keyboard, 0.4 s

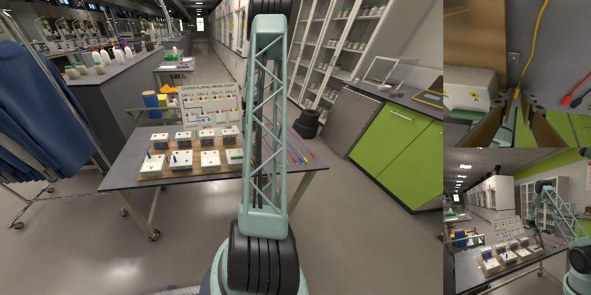R 184 615 656, 5 77 -64, 100 0 8, 21. Base. Camera 645, 0 63 78, 100 0 0

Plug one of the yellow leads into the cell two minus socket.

> x21
